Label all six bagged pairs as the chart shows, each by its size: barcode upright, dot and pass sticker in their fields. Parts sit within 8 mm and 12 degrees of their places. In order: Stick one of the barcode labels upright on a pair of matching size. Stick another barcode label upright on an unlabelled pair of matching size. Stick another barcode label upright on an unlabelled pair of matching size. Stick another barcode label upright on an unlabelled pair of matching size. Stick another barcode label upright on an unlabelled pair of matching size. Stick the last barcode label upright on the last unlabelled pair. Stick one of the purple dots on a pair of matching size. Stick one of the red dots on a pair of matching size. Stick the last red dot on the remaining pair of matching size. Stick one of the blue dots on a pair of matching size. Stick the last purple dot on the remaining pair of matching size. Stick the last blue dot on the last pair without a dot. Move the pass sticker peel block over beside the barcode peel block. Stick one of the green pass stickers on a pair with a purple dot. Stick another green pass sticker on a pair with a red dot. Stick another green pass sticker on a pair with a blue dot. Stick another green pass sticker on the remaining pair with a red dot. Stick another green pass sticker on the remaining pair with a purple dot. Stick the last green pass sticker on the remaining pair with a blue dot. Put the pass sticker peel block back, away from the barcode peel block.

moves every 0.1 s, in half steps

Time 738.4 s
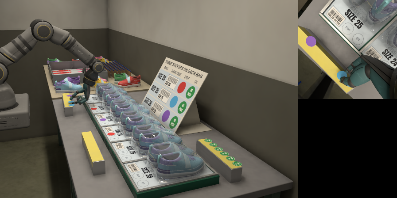C517 R404612613414543472540591513003t513528605i513551606m505536563e382522585

R514454522506516475500
R526454546510524460500
R536464571510530452500
R545482592509536444500
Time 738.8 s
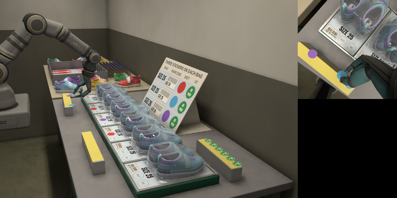C517 R408605621422560485559580511003t513528605i513551606m505536563e375515584

R549498599506538440500
R543512592505536442500
R535524577502532449500
R523532553501526457500
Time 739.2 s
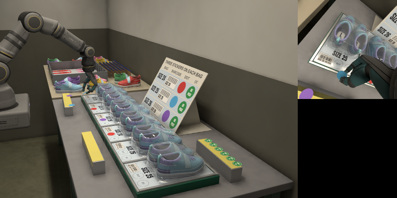C517 R416607638445584501584555497003t513528605i513550606m505536563e369514590

R513532532498520466500
R505522515
R501512504500504490500
hold
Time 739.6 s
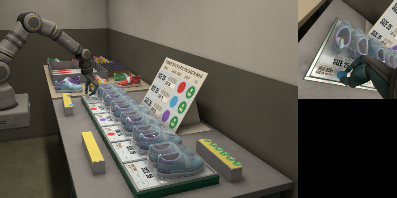C517 R418611642458591505590542489003t513528605i513550606m505536563e366515595

R502500498
hold
hold
hold
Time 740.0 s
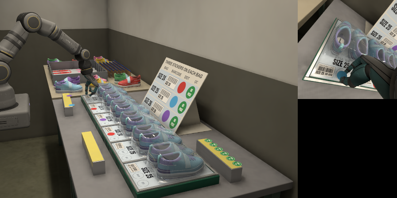C517 R418612642459591506590541489003t513528605i513550606m505536563e366515595

hold
hold
hold
R502510498495502485500
R502520498493502469500
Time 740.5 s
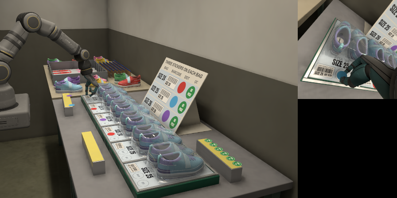C517 R419613642463593505592537488003t513528605i513550606m505536563e365515595

R498522500493500457500
R496516501495500454500
R496510501495500454500
R496506501495500456500
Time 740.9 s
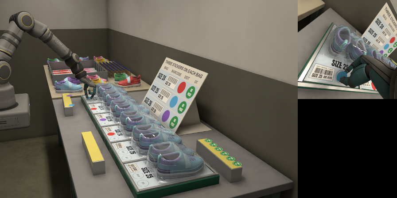C517 R419616642490599501599510487003t513528605i513550606m505536563e355515602

R496502501497500470500
R498500500
R502500498499500494500
hold
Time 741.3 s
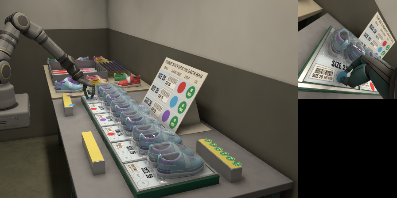C517 R419616642500600500599500487003t513528605i513550606m505536563e348516606

hold
hold
R500502498499500494500
R500504498498500490500i500501499
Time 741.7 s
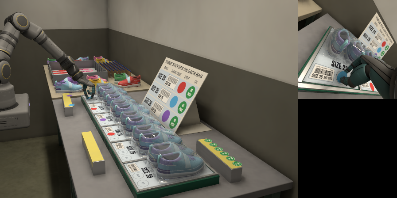C517 R419616642502600499599498487003t513528605i513551606m505536563e347517606

R498506498498500486500
R498506498497500484500
hold
Rt500503499i500498499
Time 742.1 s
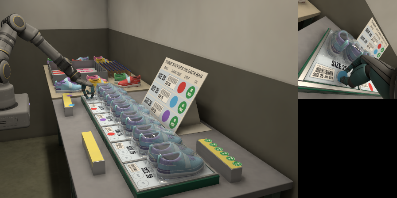C517 R419616642510600498599490487003t513529604i513552605m505537563e342519609

R504508497500500498500t501508498i501493498m500500498
Rt501514496i502487496m500500497
Rt502518493i503484494
Rt500499500i500500499m500500501
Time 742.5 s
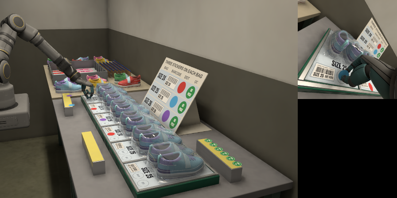C517 R419616642510599499599490487000t513534603i514544603m505537560e341519610

Rt500496501i499508500
Rm500500501
Ri499508499
Ri499508499
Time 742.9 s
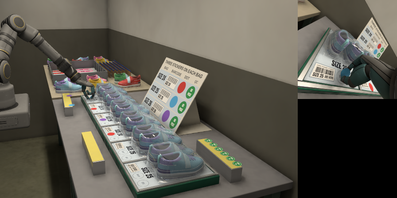C517 R419617642510599498599490487002t512531604i513554602m505537562e341519610

Ri498510500
Ri498514501
Ri498517501
hold
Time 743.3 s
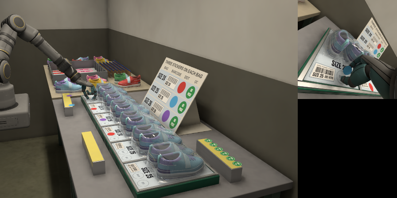C517 R419617642510599498599489487011t512530604i511572603m505537561e341519610

Ri499504501
Ri500495502
Rt500499500i500493501
Ri500496501
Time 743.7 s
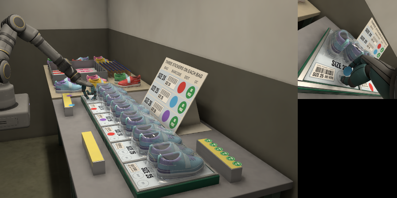C517 R419617642510599498599490487010t512530603i511569605m505537561e341519610

Ri500500501
Ri500502500
Ri500501500
Rt501498501
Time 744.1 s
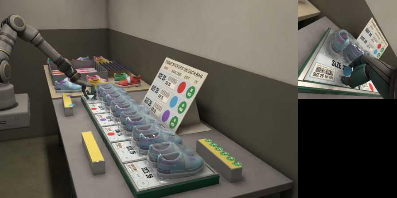C517 R419617642510599498599489487011t512530603i511571605m505537561e341519610

hold
Ri500499500
Rt500498501
hold
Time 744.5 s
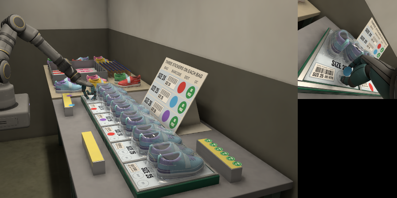C517 R419617642510599498599489487010t512530604i511570605m505537561e341519610

R502500498500500502500
R502496498501500508500t500497501
R502492498503500518500
R498488498504500536500t500499500i500499500
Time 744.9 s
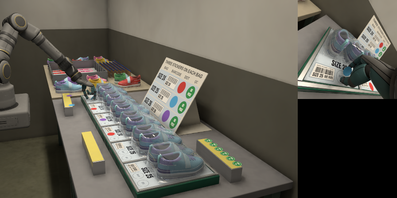C517 R419616642504600499599496487013t512528605i511570605m505537561e344518608

R498486498505500544500
R498488500505500532500
hold
hold
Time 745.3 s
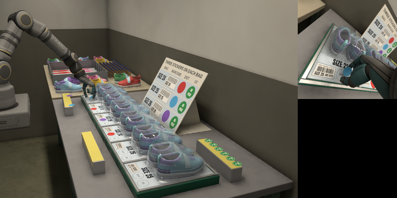C517 R417615642487599501598513487011t512529604i511569605m505537561e353514601

R502498498500500502500
hold
hold
hold
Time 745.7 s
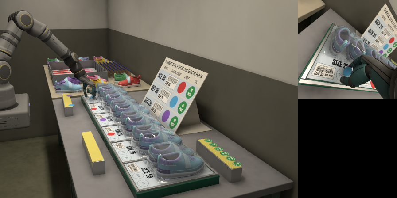C517 R418615642486599501598514487011t512529604i511569605m505537561e354514601

Rt500501500i504497500
Ri506489500
hold
hold
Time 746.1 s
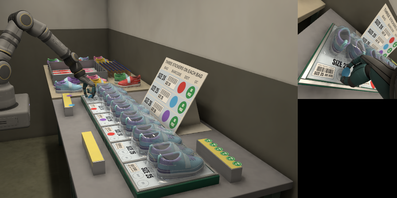C517 R418615642486599501598514487006t512530604i516560605m505537561e354514601

hold
hold
hold
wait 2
Ri499513500
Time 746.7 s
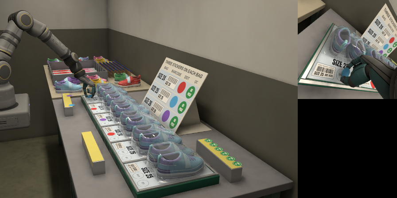C517 R418615642486599501598514487005t513530604i517558605m505537561e354514601

Ri498513500
Ri498512499
Ri499511498
Ri501506498
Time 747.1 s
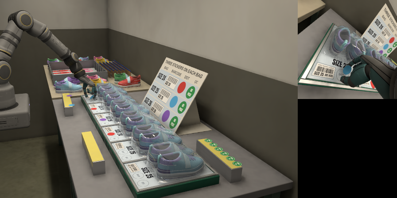C517 R418615642486599501598514487013t513530604i515574605m505537561e354514601

Ri502498500
Ri502494501
hold
Ri501497500
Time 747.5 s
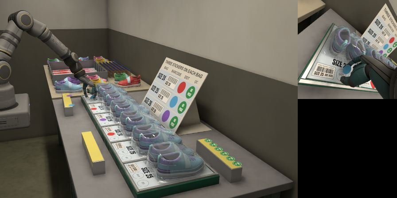C517 R418615642486599501598514487012t512530604i517571605m505537561e354514601

hold
hold
hold
Rt501508499
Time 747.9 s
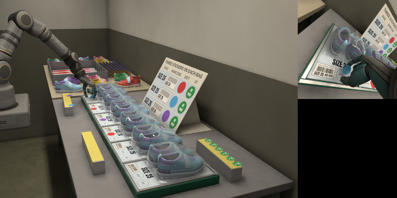C517 R418615642486599501598514487011t512530604i518570605m505537561e354514601

Rt501510498
Rt501508498
hold
hold
hold
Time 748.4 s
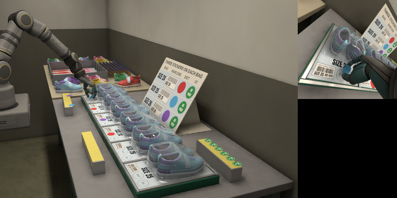C517 R418615642486599501598514487001t514539602i518570605m505537561e354514601

hold
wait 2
Ri501490500
hold
Ri500492500
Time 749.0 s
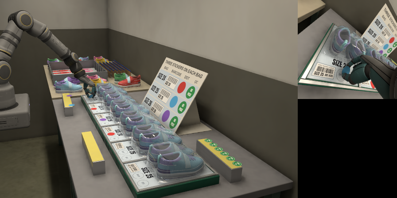C517 R418615642486599501598514487000t514539602i518561605m505537561e354514601

hold
hold
hold
hold
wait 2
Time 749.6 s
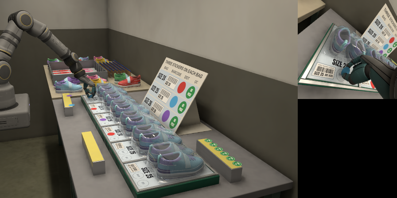C517 R418615642486599501598514487000t514540602i518560605m505537561e354514601

Rt499491503i500492501
hold
Rt499493502
hold
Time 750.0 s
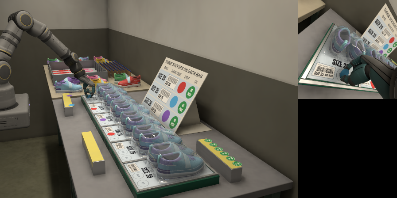C517 R418615642486599501598514487000t513531605i518552606m505537561e354514601

hold
hold
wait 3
Ri500492499
hold
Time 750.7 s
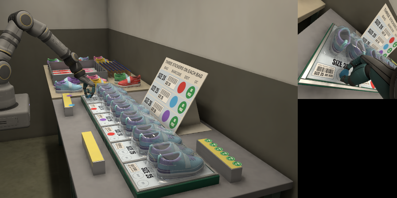C517 R418615642486599501598514487000t512531605i518550606m505537561e354514601

hold
hold
hold
hold
hold
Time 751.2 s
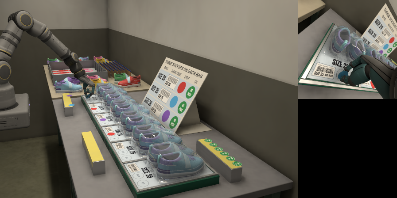C517 R418615642486599501598514487000t512531605i518544605m505537561e354514601

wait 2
R502502498499500494500
R502504498500500490500
R502508500500500486500
R502508500499500484500
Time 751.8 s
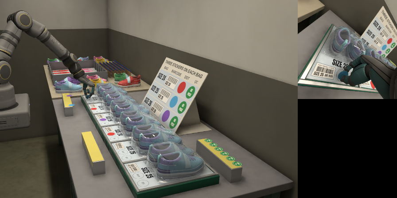C517 R418615642491600501599509487000t512531605i518544605m505537561e352514603

hold
R502502498
hold
hold
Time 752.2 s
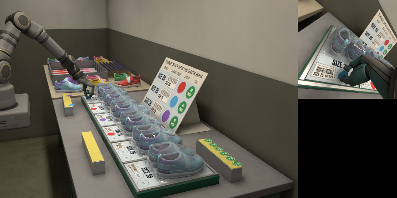C517 R418616642496600501599504487000t512531605i518544605m505537561e349515605

hold
R502496500t501501499
R500494500
R494494499
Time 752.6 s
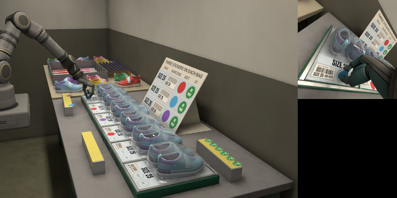C517 R418616642496600501599504487000t513531604i518544605m505537561e349515604

R486496500
R488496500
Rt500500501
R498498498
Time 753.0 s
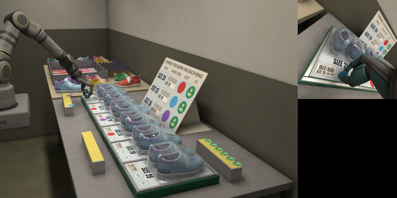C517 R416615642496600501599504487000t513531604i518544605m505537561e348515604

hold
hold
Rt500504499i500497499
Rt501508497i500508500
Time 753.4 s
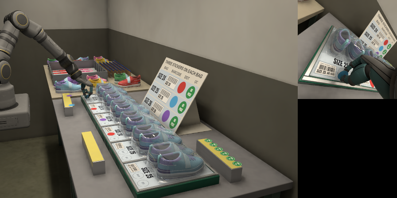C517 R416615642496600501599504487000t513532605i518544605m505537561e348514604

Rt502512496i499508501
Rt503516493i498508500
Rt502510496i498508499
Rt500504498i499508499
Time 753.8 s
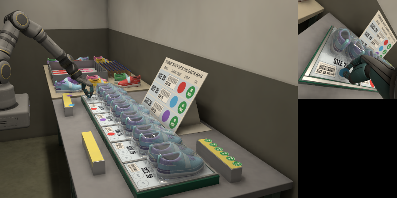C517 R416615642496600501599504487000t515545600i516555605m505537561e348514604

Rt499496502i502506499
Rt498491504i504500500
Rt499494503i504493500
Ri503491501
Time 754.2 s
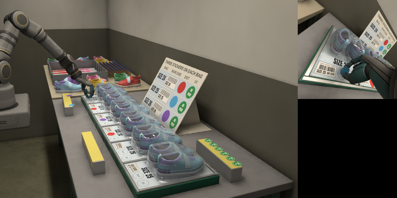C517 R416615642496600501599504487000t514540602i520557604m505537561e348514604

Ri501492500
Ri498492500
Ri496494500
Ri496498500
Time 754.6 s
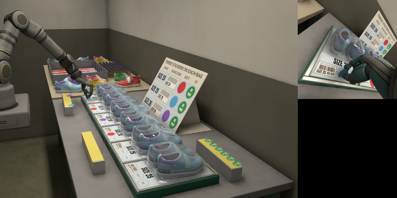C517 R416615642496600501599504487000t514539603i519548605m505537561e348514604

Rt500502499i500508500
Rt501503498i503508500
Rt501504497i505507499
Rt500500499i506507499
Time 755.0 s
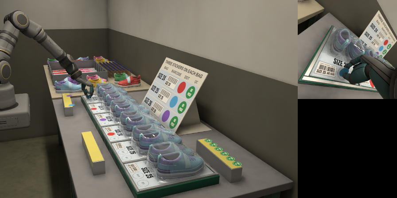C517 R416615642496600501599504487000t514541601i520555605m505537561e348514604

Rt500499501i507506498
Rt500498502
Ri501500500
Ri495495501
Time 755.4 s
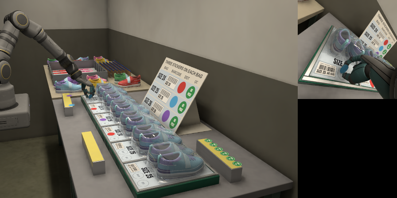C517 R416615642496600501599504487000t514540602i527561603m505537561e348514604

Ri494493502
Ri494493501
Ri495493501
Ri496494500
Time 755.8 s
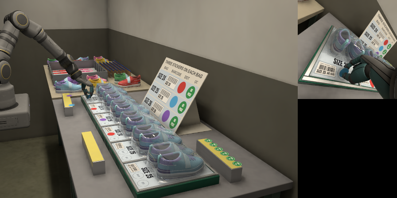C517 R416615642496600501599504487000t514540602i519553606m505537561e348514604

Ri499499499
Ri503507500
Rt500500499i500510500
Ri498511500
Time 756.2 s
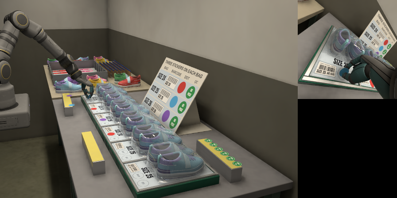C517 R416615642496600501599504487000t514540602i519557606m505537561e348514604

Ri495513500
Ri495512500
Ri498506501
Ri502495501
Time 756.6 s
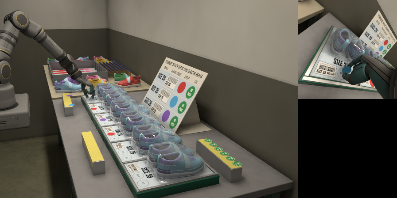C517 R416615642496600501599504487001t514540602i514570606m505537561e348514604

Rt500500501
hold
hold
hold
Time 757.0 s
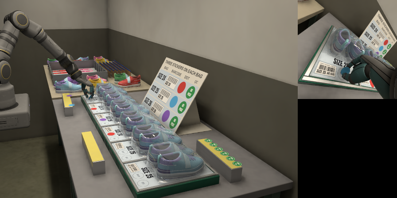C517 R416615642496600501599504487000t514540602i516564607m505537561e348514604

hold
R500498498
R496496499
R490494500
R486496500
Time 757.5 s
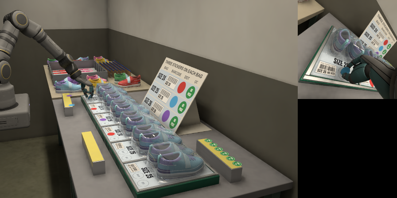C517 R415615642496600501599504487000t514539603i516564607m505537561e347514604

R488502500
R492506499
hold
hold
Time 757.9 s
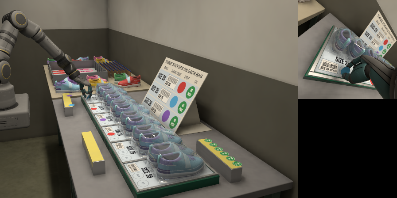C517 R413615643496600501599504487000t514539603i516564607m505537561e346514604

hold
hold
Rt501506496
hold
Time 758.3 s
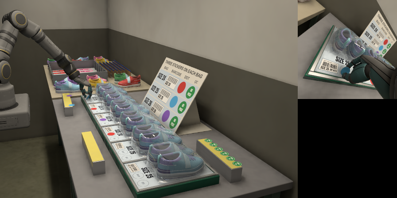C517 R413615643496600501599504487000t514541602i516564607m505537561e346514604

Rt501505497
hold
Rt500501500
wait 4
R502502498498500490500
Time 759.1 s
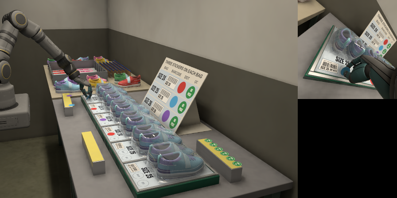C517 R413615643496600501599504487000t515546599i516564607m505537561e346514604

R502504498497500482500
R500506500496500476500
R500506500496500476500
R502504500497500482500
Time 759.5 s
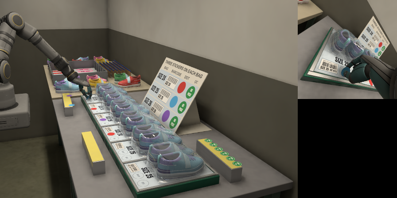C517 R414616642508600499599492487000t515546599i516563607m505537561e340517608

hold
hold
hold
R502498502
